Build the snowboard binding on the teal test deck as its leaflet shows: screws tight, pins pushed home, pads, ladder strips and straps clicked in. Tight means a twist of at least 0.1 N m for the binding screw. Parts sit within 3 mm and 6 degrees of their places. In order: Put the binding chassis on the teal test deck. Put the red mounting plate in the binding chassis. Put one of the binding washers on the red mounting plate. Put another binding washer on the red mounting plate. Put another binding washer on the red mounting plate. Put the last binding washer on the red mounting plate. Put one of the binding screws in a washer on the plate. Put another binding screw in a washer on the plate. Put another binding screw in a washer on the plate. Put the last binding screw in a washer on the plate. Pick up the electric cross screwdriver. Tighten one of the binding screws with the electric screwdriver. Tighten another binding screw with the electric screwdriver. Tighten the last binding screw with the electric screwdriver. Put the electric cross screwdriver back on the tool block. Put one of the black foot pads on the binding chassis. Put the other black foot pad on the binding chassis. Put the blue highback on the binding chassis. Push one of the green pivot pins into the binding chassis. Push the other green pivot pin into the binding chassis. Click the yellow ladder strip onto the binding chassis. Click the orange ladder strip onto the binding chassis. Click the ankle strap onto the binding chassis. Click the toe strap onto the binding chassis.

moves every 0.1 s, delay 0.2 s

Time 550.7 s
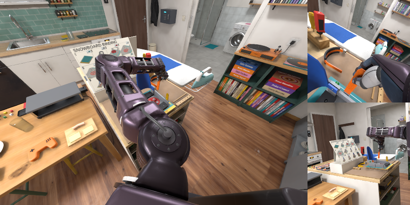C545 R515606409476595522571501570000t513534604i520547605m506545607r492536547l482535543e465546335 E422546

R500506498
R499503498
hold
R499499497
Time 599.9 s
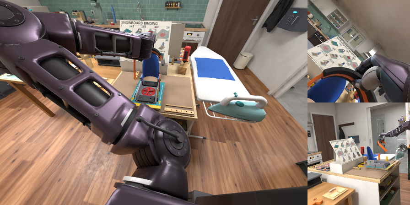C545 R497547388511573567500433574005t512530604i520547605m505547605r491536547l482535543e447513299 E422546

R501512505518501499500e489551516
R500511505518500499500e494548514
R500511505518500499500e497550512
R500512506518501499500e497553508
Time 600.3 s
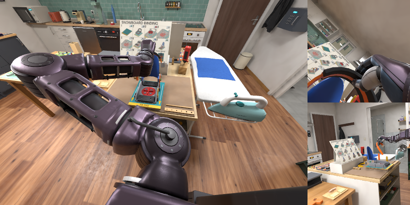C545 R497552392513554583499416555005t512530604i520547605m505547605r491536547l482535543e441534306 E422546

R499513506518502499500
R498513505518502499500e503549502
R498513505517501499500e506545502
R498512505516501499500e508541501
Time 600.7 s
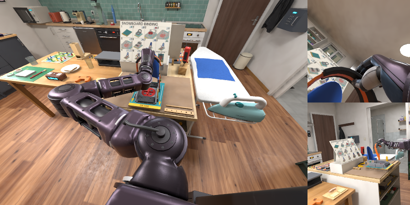C545 R497558395515531594497405531005t512530604i520547605m505547605r491536547l482535543e440557309 E422546

R498512504514501499500e509535500
R499514502509501500500e507524500
R500513500505501500500e505515500
R500508499
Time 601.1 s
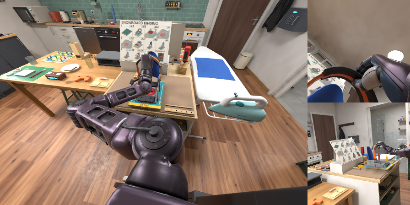C545 R496562398517510598496401510005t512530604i520547605m505547605r491536547l482535543e443573309 E422546

hold
hold
hold
hold
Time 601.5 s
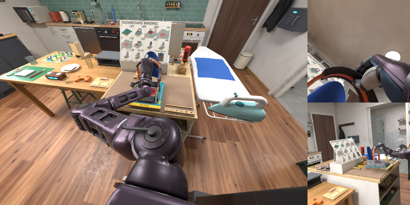C545 R496565398518507598496400508005t512530604i520547605m505547605r491536547l482535543e444577308 E422546

hold
R500498499
hold
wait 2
R501499499500499502500
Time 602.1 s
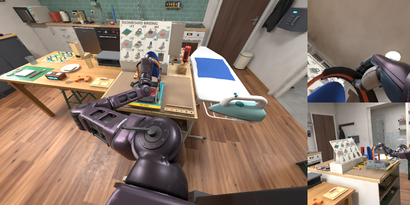C545 R496565398518507598496400508005t512530604i520547605m505547605r491536547l482535543e444577308 E422546

R501499500501498504500
R501500500501497505500
R501500500501498504500
R501499499501499503500
hold
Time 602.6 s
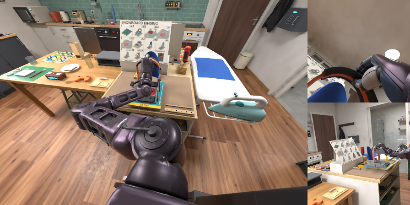C545 R496565399515507599500400507005t512530604i520547605m505547605r491536547l482535543e444577309 E422546

hold
R500501499
R500503499
R500504499
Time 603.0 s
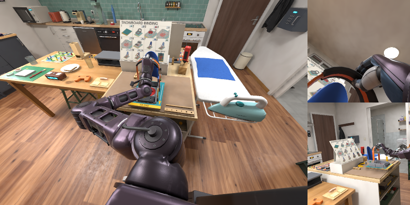C545 R496565399514507599503400506005t512530604i520547605m505547605r491536547l482535543e444577309 E422546

R500505498
R500506498t502510496i499496498m500496498
R500507499
R500508499e502502502
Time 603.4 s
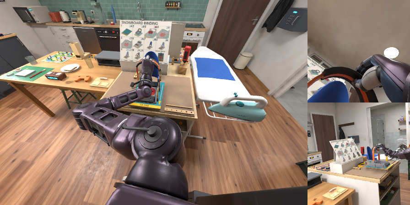C545 R496567399514507599503400506005t512530604i520547605m505547605r491536547l482535543e444578309 E422546

R500508499
R500509499
R500510499
R500509499
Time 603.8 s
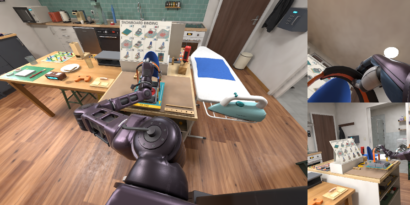C545 R496570399514506599503400506004t513530604i520547604m506547605r491536547l482535543e445579309 E422546

R500507499
R500504498
hold
hold
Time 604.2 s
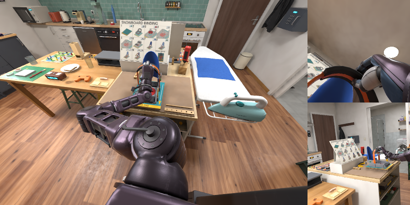C545 R496575399514507599503400506004t513530604i520547604m506547605r491536547l482535543e446582309 E422546

hold
R501498500502501501500
R501498500504503501500
R501499500
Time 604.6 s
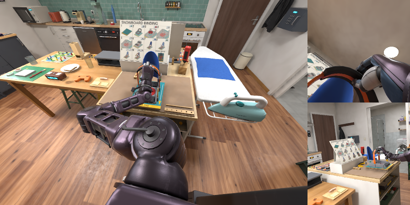C545 R496575399514506599503400506004t513530604i520547604m506547605r491536547l482535543e446582308 E422546

hold
R501499499501500500500
hold
hold
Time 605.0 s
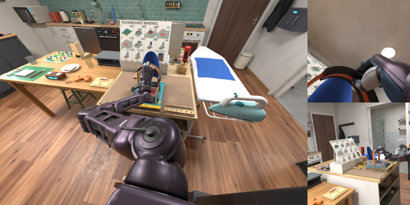C545 R496575399516503599504400503004t513530604i520547604m506547605r491536547l482535543e446582309 E422546

R501500498501500500500
R501502497502500500500
R500503498
R500503499
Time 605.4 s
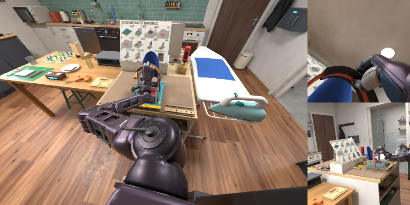C545 R497575399516502599504400501004t513530604i520547604m506547605r491536547l482535543e446583309 E422546

R500504499
R500504498
R500502498
R500500499t500509497i499496499m499495497
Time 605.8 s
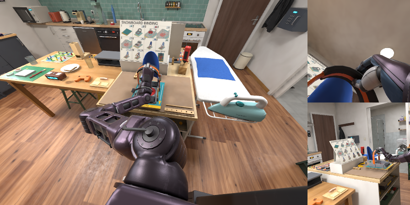C545 R497577399516501599504400500004t513530604i520547604m506547605r491536547l482535543e447584309 E422546

hold
hold
R500501499
R500504499
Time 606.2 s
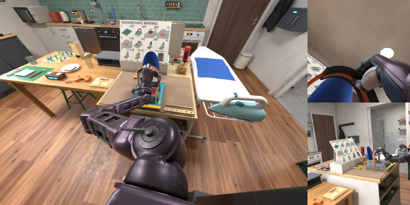C545 R496577399516501599504400500004t512530604i520547605m505547605r491536547l482535543e447585309 E422546

R500505499
R499506499
hold
Rt501507498i499493498m500492497
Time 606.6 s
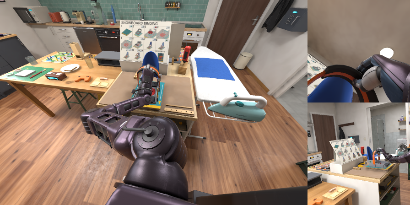C545 R497579399516500599504400500004t512531603i520548605m505548605r491536547l482535543e447585309 E422546

hold
hold
R498499500
R498495500e499495502
R499492500e498494502
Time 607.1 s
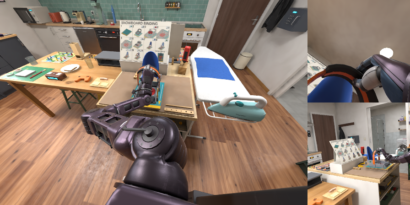C545 R497579399516500599504400500004t512532603i520549605m506548606r491536547l482535543e447586309 E422546

R499491499m499495498e499495502
hold
R501496498
hold
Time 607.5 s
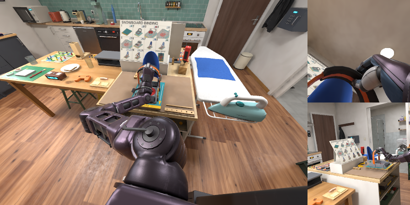C545 R497576399516501599504400500004t512530604i520546605m506547605r491536547l482535543e447584309 E422546

hold
R499500498501499498500
R499500497
R500500497501499499500
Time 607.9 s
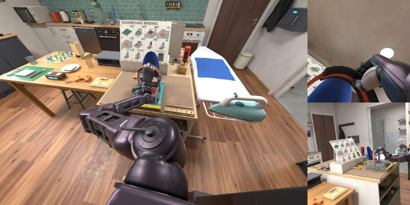C545 R497576399516501599504400500004t512530604i520546605m505547605r491536547l482535543e447584309 E422546

hold
hold
hold
R500500500
R500502500
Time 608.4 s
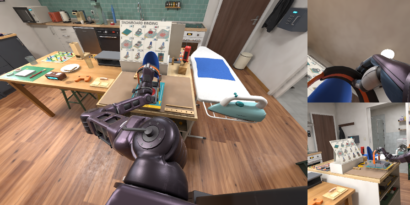C545 R497576398515500599502400499004t512530604i520546605m505547605r491536547l482535543e447585309 E422546

R500503499
R500503499
R500503499
R501503499
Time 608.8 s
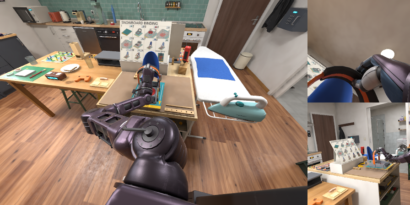C545 R497577398515499599502400499004t512530604i520546605m505547605r491536547l482535543e448585309 E422546

hold
hold
R500499498
hold
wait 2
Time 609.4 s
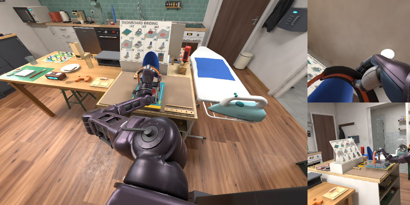C545 R497579398515500599502400499004t512530604i520546605m505547605r491536547l482535543e448586309 E422546

R500502499498500500500t502517494i498492496m499492495l500499500
R500504499496500500500t504526488i497488494m499487492
R500505498494500501500t504527487i497487494m499487492
R500505498494500501500t504527487m500487493
R499505499494500501500
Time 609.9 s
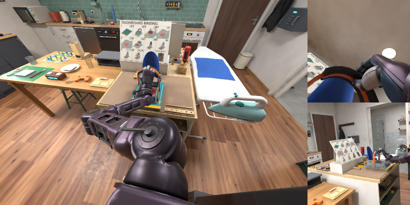C545 R497580398515503599502400503003t512530604i518546604m504546604r491536547l481535543e448586308 E422546

R499505499495500501500l501501500
R500505498497500501500i500488495m502487493
R500506499m503486492
R501508499e501501502
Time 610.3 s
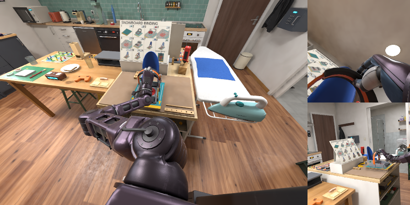C545 R496583398515511598503401511003t511530604i517546604m501546605r491536547l482535543e446585307 E422546

R500509499t504525488i499486493
R499510499
R498511499t503522489i497483492m500482490
R498512500
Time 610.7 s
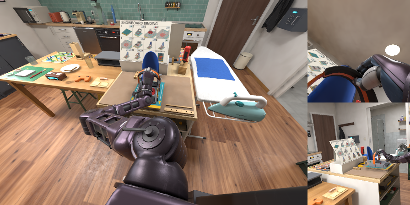C545 R497584399515511598504401510003t513533603i520549605m504549606r491536547l482535543e446585308 E422546

R498514500t503523487i498484493m500483491
hold
Rt504520489i502481493m500480490
hold
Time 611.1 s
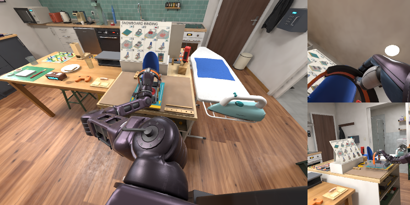C545 R497585399515510598503400509003t512538602i517554606m503554607r491536547l482535543e447587309 E422546

hold
hold
Rm495478490
R496509501
R497504501
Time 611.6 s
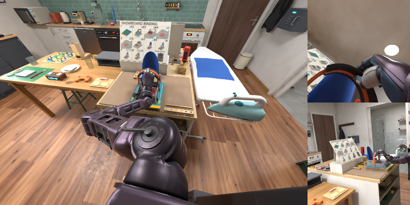C545 R497585399515510598504401509003t515539602i520555607m509555607r491536547l482535543e447587309 E422546

R498498501
R498493501
R499490500t503521488i498483494m500481492
R499491499i499486495m501485493
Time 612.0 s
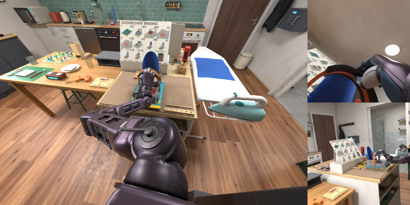C545 R497584398515511598504401511003t513536603i519552606m504551606r491536547l482535543e446586308 E422546

R500494499
hold
Rt503527486i498491496m498489494
hold
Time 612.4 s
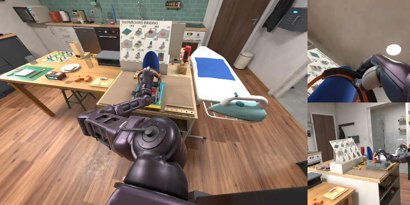C545 R497583398515513598504401512003t514531604i520547605m508547605r491536547l482535543e446585307 E422546

hold
hold
R500498499
R500499499t502522490i499493497m498492496e501498503
Rt501507498i500498499m499497499
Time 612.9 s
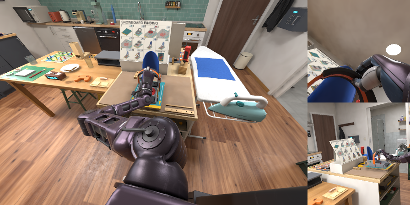C545 R497583398515513598504401512003t514531604i520547605m507547605r491536547l482535543e446585306 E422546

Rt500498500i500501500m500501500
Rt500496500i500503500m501503500
Rt500495500i500505500m501505499
Rt500490500i500509500m500511499r500500501l500498502
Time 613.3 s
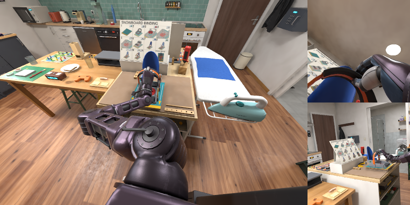C545 R496583398515512598504401512005t514530604i520548605m506548606r491536547l482535543e446584307 E422546

Rt499491500i500508500r500498505l500499502
Rt499495500m499506500r500499504l501498504
Rr500497504l500499503
Rr500498503
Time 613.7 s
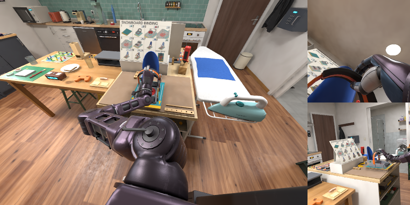C545 R496583398515512598504401512023t514521604i520556605m506557605r492535549l482534544e446584307 E422546

Rr500499503l500500501
Rl500500501
Rl500500501
Rr500501501l500500501
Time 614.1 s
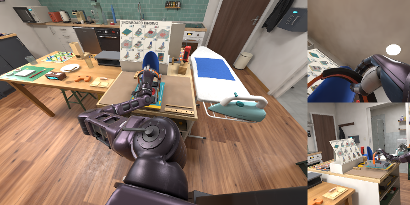C545 R496583398515512598504401512026t513520604i520558605m506559605r492533554l482533548e446584307 E422546

Rl501500501
R500499498l501500501
R499498491
R497497483l500500501
R496494477
R496492473e489494483
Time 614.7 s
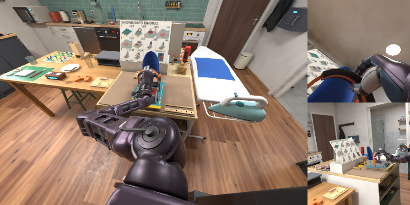C545 R496582396515512598504401512026t513520604i520558605m506559605r492534555l482533549e445584306 E422546

R495489469e488492480
R494487469499500501500e487489478
R493486478495500503500t500504500i499498500m499498500e486480482
R492485489491501505500t500499500i500501500m499500500e487470489
